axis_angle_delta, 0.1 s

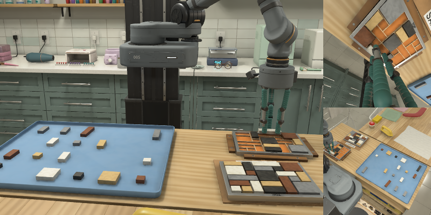R 341 440 40, 0 0 -100, 100 0 0, 31. Base. Camera 1324 215 406, -95 -12 -30, -12 99 0

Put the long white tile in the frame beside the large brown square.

position: 0.0 0.0 -0.5; gripper: 0.1
base: 0.0 0.0 0.0
